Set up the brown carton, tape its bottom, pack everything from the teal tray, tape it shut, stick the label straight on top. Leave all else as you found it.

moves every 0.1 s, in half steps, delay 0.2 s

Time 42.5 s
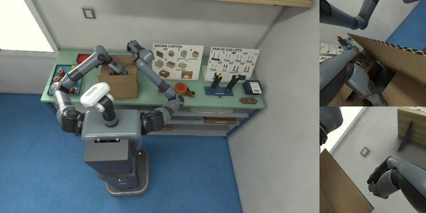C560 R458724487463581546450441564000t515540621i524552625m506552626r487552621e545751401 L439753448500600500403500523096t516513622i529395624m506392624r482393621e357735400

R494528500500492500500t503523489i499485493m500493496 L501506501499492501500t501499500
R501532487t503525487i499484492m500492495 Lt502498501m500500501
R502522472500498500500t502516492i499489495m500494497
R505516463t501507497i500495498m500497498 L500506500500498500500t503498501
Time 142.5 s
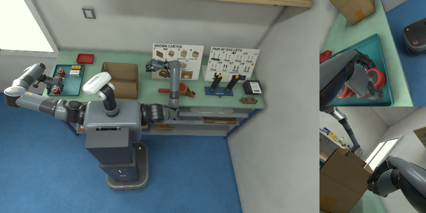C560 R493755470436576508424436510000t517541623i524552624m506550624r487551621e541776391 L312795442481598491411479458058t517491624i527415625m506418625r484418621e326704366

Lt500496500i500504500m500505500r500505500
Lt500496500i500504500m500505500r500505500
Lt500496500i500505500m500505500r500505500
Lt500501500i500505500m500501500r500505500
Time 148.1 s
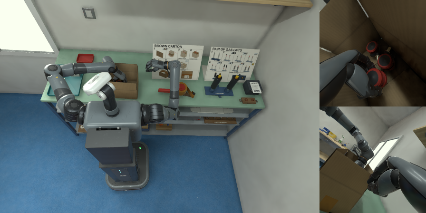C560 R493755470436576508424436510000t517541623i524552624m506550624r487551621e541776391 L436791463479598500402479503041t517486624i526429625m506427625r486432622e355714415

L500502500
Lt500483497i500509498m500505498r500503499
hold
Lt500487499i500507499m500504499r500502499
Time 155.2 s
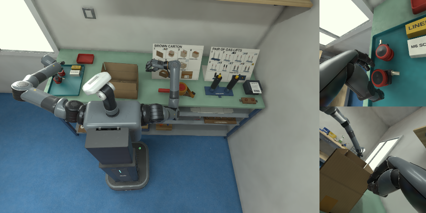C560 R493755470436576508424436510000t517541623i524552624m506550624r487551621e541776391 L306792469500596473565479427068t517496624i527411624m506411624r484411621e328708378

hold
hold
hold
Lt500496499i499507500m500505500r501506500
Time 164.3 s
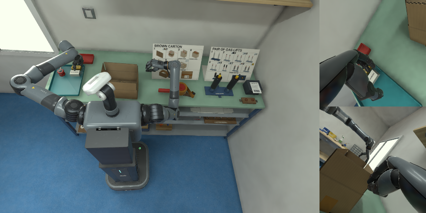C560 R493755470436576508424436510000t517541623i524552624m506550624r487551621e541776391 L354761475477594475478470407060t517491624i527415625m506415625r484415621e331699381

L410540527506520497500
L410540527506520497500
L410538527507520498500
L411536528507522498500
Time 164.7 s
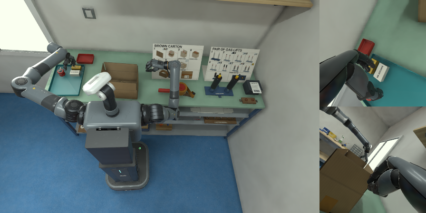C560 R493755470436576508424436510000t517541623i524552624m506550624r487551621e541776391 L333769481475595482464474410060t517491624i527415625m506415625r484415621e330703382

L408536528506522500500
L418534524506518500500e515528539
L434528519504514499500e517528539
L456516513503510500500e516520530
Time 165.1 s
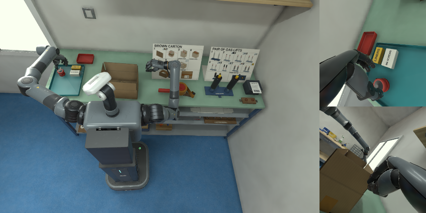C560 R493755470436577508424436510000t517541623i524552624m506550624r487551621e541776391 L313778487474596490450478416060t517491624i527415625m506415625r484415621e333709389

L482508504
hold
hold
hold
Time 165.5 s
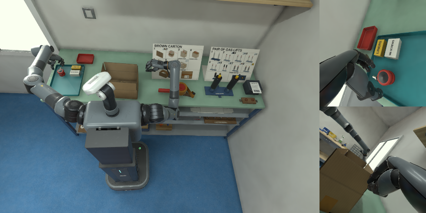C560 R493755470436576508424436510000t517541623i524552624m506550624r487551621e541776391 L308780489474596492447479418060t517491624i527415625m506415625r484415621e335712393

L504522504t500504500i500496500m500496500r500496500
L509544508
L507552507501502501500
L503548503
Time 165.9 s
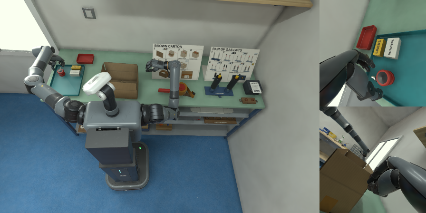C560 R493755470436576508424436510000t517541623i524552624m506550624r487551621e541776391 L309786490474596493447479418066t517494624i527412625m506412625r484411621e335715395

L503542500
L501534499
L501518501
L500506500
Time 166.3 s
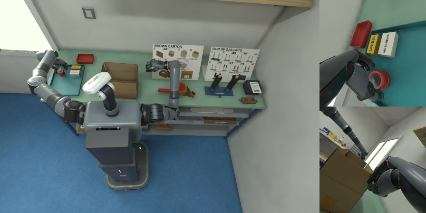C560 R493755470436576508424436510000t517541623i524552624m506550624r487551621e541776391 L309794490473596493446479418067t517495624i527412625m506411625r484411621e336719396

hold
hold
Lt500494500i500505500m500505500r500505500
hold
Li500505500m500505500r500505500
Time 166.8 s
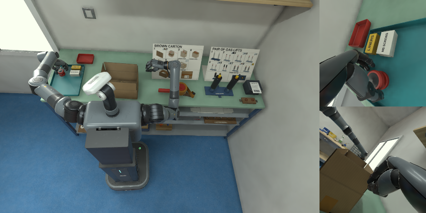C560 R493755470436576508424436510000t517541623i524552624m506550624r487551621e541776391 L309795490473596493446479418066t517495624i527412625m506412625r484412621e336719396

Lt500495500i500505500m500505500r500505500
Lt500501500i500505500m500505500r500505500
Lt500501500i500505500m500500499r500505500
Li500505500m500499500r500505500
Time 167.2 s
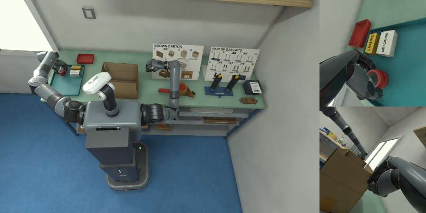C560 R493755470436576508424436510000t517541623i524552624m506550624r487551621e541776391 L309795490473596493446479418055t517490624i527419625m506417625r484419621e336719396

Li500505500m500499500r500505500
Li500505500r500505500
Li500505500r500505500
Li500505500r500505500
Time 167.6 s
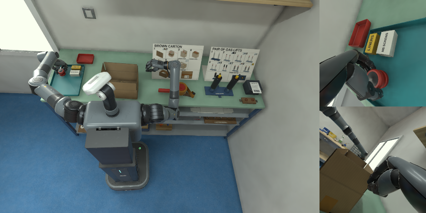C560 R493755470436576508424436510000t517541623i524552624m506550624r487551621e541776391 L309795490473596493446479418054t517491624i526425625m506416625r485424621e336719396

Li500505500r500505500
Li500505500r500505500
Lt500498500i500501500r500500501
Lt500491500i500502500m500502500r500498500
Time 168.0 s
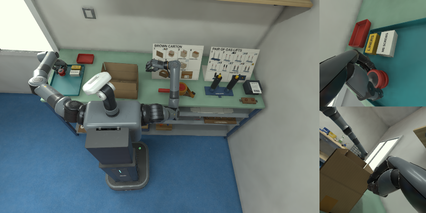C560 R493755470436576508424436510000t517541623i524552624m506550624r487551621e541776391 L309795491473596493446479418052t517492624i526430625m506417625r485430621e336719396

Lt501485499i500505498m500504499
Lt501482498i499508498m500505499
Li499509498
L507488498t501483498i499511498m500507499r500502500
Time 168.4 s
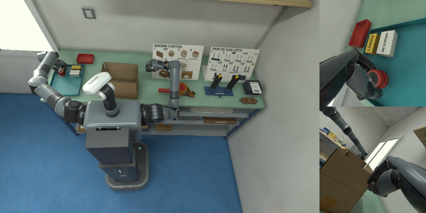C560 R493755470436576508424436510000t517541623i524552624m506550624r487551621e541776391 L309795490473596493446479418048t517488623i526430624m506417625r485428621e336719396

L518470493m500508499r500503500
L538452487r500502500
L563440484501502499500e480450461
L579438485501510499500
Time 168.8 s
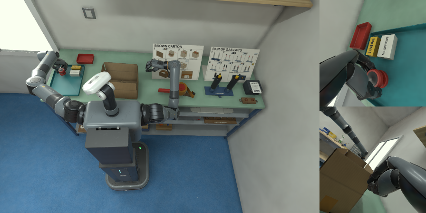C560 R493755470436576508424436510000t517541623i524552624m506550624r487551621e541776391 L313789489473596493446479418048t516488623i526430625m506417625r485430621e334715392

L582446485500520500500
L579452485503528500500
L579454485504534499500
L578454483503536500500
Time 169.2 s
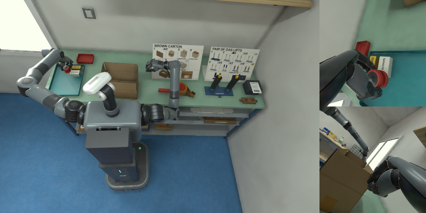C560 R493755470436576508424436510000t517541623i524552624m506550624r487551621e541776391 L331777486472596499436481426047t516488623i526430625m506417625r485430621e331707385

L578454483503538500500
L578454486503538500500
L576454488503536500500e503482497
L576454488506536500500e504480501
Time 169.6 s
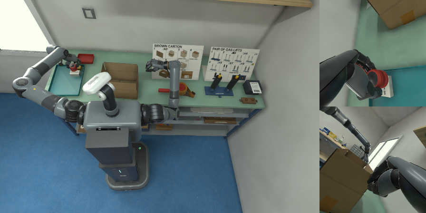C560 R493755470436576508424436510000t517541623i524552624m506550624r487551621e541776391 L348767483473596510418482446047t516488623i526430625m506417625r485430621e330704382

L576454485506538500500t503484498m500507499
L576456485503538500500
L576456485503536500500
L575454486503536500500
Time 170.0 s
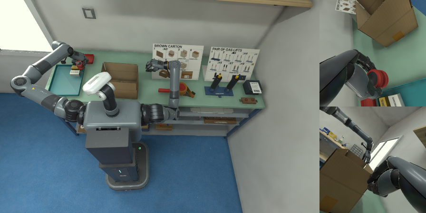C560 R493755470436576508424436510000t517541623i524552624m506550624r487551621e541776391 L365757480476595521406483471048t517488623i526430625m506418625r485430621e331700382

L575454486503536500500
L575456486503536500500
L576456485504536501500
L575460486504536501500e517488528
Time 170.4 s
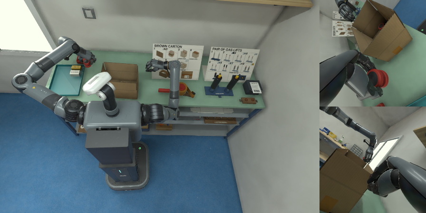C560 R493755470436576508424436510000t517541623i524552624m506550624r487551621e541776391 L385746477484594530402483501048t517488623i526430625m506418625r485430621e333699386

L575464486503536500500
L575474486503536500500
L575486486504536501500
L576494488504534501500
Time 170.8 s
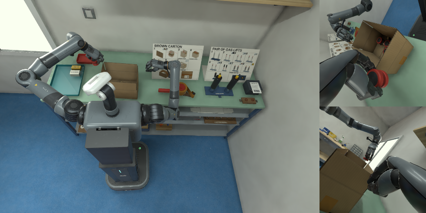C560 R493755470436576508424436510000t517541623i524552624m506550624r487551621e541776391 L400739475491593536405481525048t517488623i526430625m506418625r485430621e337697393

L580498486503530500500e526500536
L589502483501520499500e530496538
L597504483501510499500e534496539
L603508483e540496542
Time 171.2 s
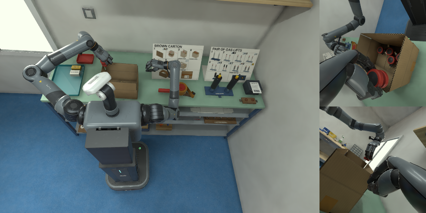C560 R493755470436577508424436510000t517541623i524552624m506550624r487551621e541776391 L421739472499592539413480545048t517488623i526430625m506418625r485430621e343698401

L602516482
L587524485
L565530488
L538526492
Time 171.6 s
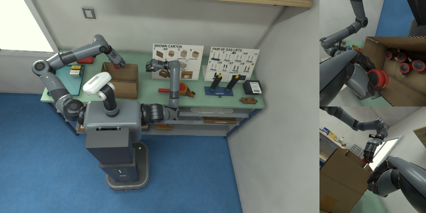C560 R493755470436576508424436510000t517541623i524552624m506550624r487551621e541776391 L441742469500592539413480546048t517488623i526430625m506418625r485430621e352698410

L516512496t501483498
hold
hold
hold
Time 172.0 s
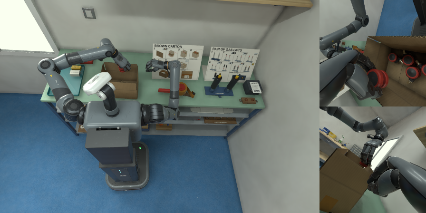C560 R493755470436576508424436510000t517541623i524552624m506550624r487551621e541776391 L446746468500592539413480546048t517488623i526430625m506418625r485430621e355699413

L506522500
L513546498
L517570497e507520510
L514584497e509524511
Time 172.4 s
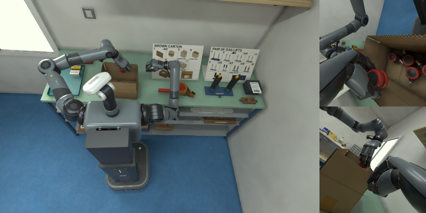C560 R493755470436576508424436510000t517541623i524552624m506550624r487551621e541776391 L447751468500592539413480546048t517488623i526430625m506418625r485430621e355701414

L508592497e504534510
L503594497e502538507
L499594499e504538507
L499592499
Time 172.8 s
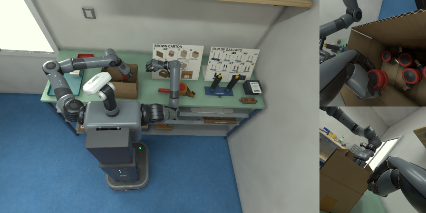C560 R493755470436576508424436510000t517541623i524552624m506550624r487551621e541776391 L449771467500592539413480546048t517488623i526430625m506418625r485430621e356708416

L500580500
L501568499501502499500
L499546499
L499528499
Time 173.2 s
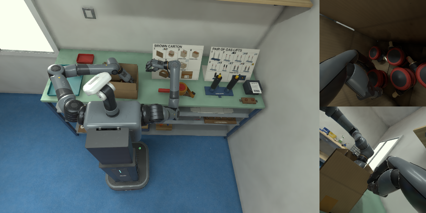C560 R493755470436576508424436510000t517541623i524552624m506550624r487551621e541776391 L449790468500592539413480546048t517488623i526430625m506418625r485430621e358717417

L499512499
hold
hold
hold
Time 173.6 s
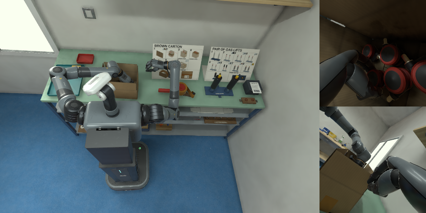C560 R493755470436576508424436510000t517541623i524552624m506550624r487551621e541776391 L449793468500592540413480546048t517488623i526430625m506418625r485430621e358719417

Lt501492500i500505499m500503500
Lt500501500i500501500m500501500
Li500499500m500499500r500499500
Lt500501500i500498500m500498500r500498500
Lt500501500i500497500m500497500r500497500
Lt500502500i500497500m500497500r500496500
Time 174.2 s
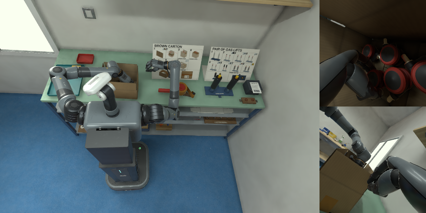C560 R493755470436576508424436510000t517541623i524552624m506550624r487551621e541777391 L449793467500592540413480546051t516490623i526429625m506416625r485430621e358719417

Lt500505500i501490500m500494500r499490500
Lt500503500i501485499m500496500r499487500
Lt500501500i501488499m500499499
Lt500498500i501494500m500503500
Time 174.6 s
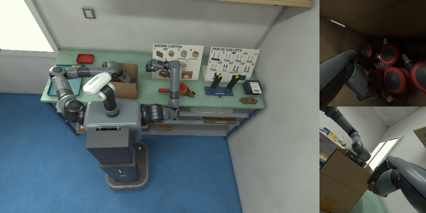C560 R493755470436576508424436510000t517541623i524552624m506550624r487551621e541777391 L449793468500592540413480546063t516494623i527419625m506411625r484420621e358719417

L501486499i500499500m500504500
L501462499
Re500498500 L500434500i500502500e497464497
L500410500e496452496
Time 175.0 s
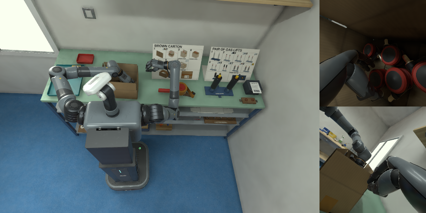C560 R493755470436576508424436510000t517541623i524552624m506550624r487551621e541777391 L449789467500592540413480546062t516492623i527414625m506414625r484415621e357717417

L500398500
L500396500499500501500
L492400503
L477410506
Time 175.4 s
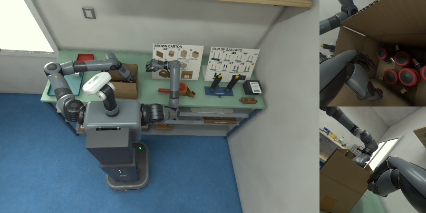C560 R493755470436576508424436510000t517541623i524552624m506550624r487551621e541776391 L449768467500592540414480546061t516492623i527415625m506414625r484415621e356707415

L453426510e480466478
L428446516
L410460521
L401472521
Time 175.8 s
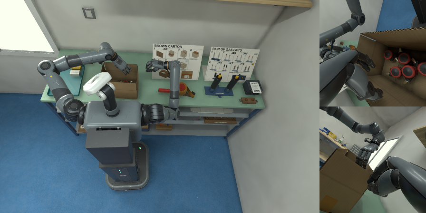C560 R493755470436576508424435510000t517541623i524552624m506550624r487551621e541776391 L439751469500592540414480546061t516492623i527415625m506414625r484415621e351701410

L404480521499496501500
L411486520497492500500e471494466
L424488515497484497500e474492466
L441490512499474496500e476492465
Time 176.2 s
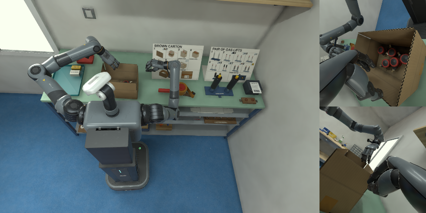C560 R493755470436576508424436510000t517541623i524552624m506550624r487551621e541776391 L418746474500592539412481544061t516492623i527415625m506414625r484415621e343700402

L452492512497468494500
L455494512496466496500
L456496510496466496500
L456500510496464493500
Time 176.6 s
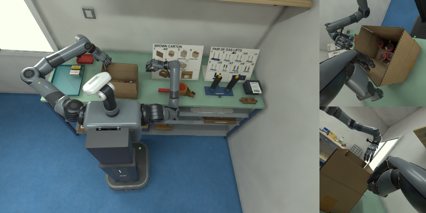C560 R493755470436576508424436510000t517541623i524552624m506550624r487551621e541776391 L406744476495593536404486524061t516492623i527415625m506414625r484415621e338699395

L458502509496464493500
L458502509497466494500
L456506510497466494500
L456516510496466493500
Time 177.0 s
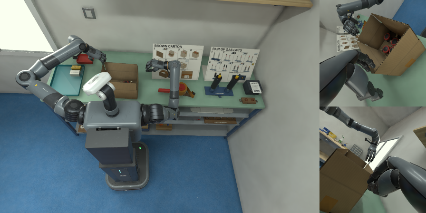C560 R493755470436576508424436510000t517541623i524552624m506550624r487551621e541776391 L396744478490594531400491497061t516492623i527415625m506414625r484415621e334699389

L456522510496464493500
L455526509497464494500
L455530509497466494500
L456530510497466494500e494496483
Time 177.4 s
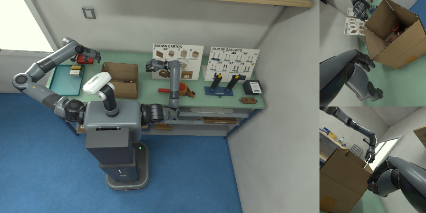C560 R493755470436576508424436510000t517541623i524552624m506550624r487551621e541776391 L386749480488596525405496470061t516492623i527415625m506414625r484415621e332699384

L456530510497466494500
L456528510497466494500
L453530510496464493500
L456530510496466493500
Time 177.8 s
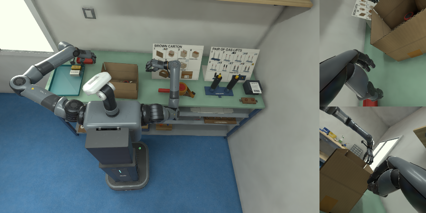C560 R493755470436576508424436510000t517541623i524552624m506550624r487551621e541776391 L376756482487597519416499446061t516492623i527415625m506414625r484415621e330699380

L456530510497466494500
L456530510497466494500
L456530510497466494500
L453530510497464494500
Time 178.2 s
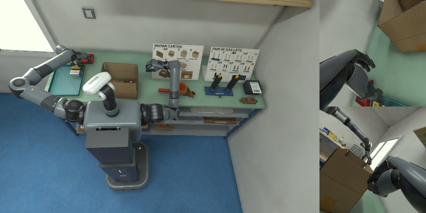C560 R493755470436576508424436510000t517541623i524552624m506550624r487551621e541776391 L366762485488599512433501426061t516492623i527415625m506414625r484415621e330701378

L453530510497464494500
L455530509497466494500
L456530510497466494500
L456530510497466494500
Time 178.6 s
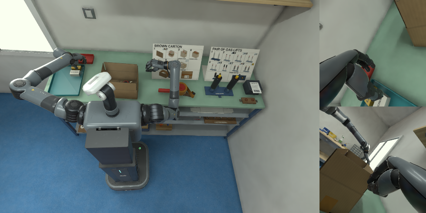C560 R493755470436576508424436510000t517541623i524552624m506550624r487551621e541776391 L356769487490599506455501411061t516492623i527415625m506414625r484415621e329703378

L455530509497466494500
L453532510494464494500
L455530512494464494500
L456530510497466494500e503506511
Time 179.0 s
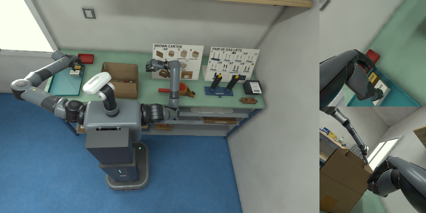C560 R493755470436576508424436510000t517541623i524552624m506550624r487551621e541776391 L346776489495600500481499402061t516492623i527415625m506414625r484415621e329705379

L459528508499470496500
L468520507499476496500
L479514505499482499500
L490506502500492500500
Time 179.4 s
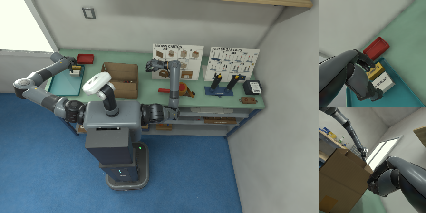C560 R493755470436576508424436510000t517541623i524552624m506550624r487551621e541776391 L337782491500600497504497400061t516492623i527415625m506414625r484415621e330707382

hold
hold
hold
L500520500i500499500m500499500r500499500
L500544500
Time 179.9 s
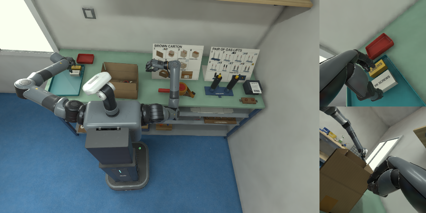C560 R493755470436576508424436510000t517541623i524552624m506550624r487551621e541776391 L336783491500600497507497400061t516492623i527415625m506414625r484415621e330708382

L500552500500502500500
L499550499
L500542500
L500532500
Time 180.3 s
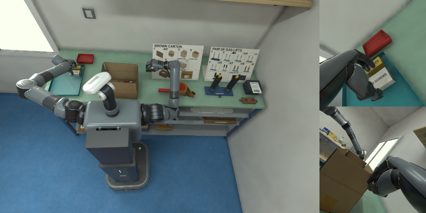C560 R493755470436576508424436510000t517541623i524552624m506550624r487551621e541776391 L336792491500600497507497400062t516492623i527414625m506414625r484414621e330712384

L500518500
hold
hold
L500512497496500499500m500501500
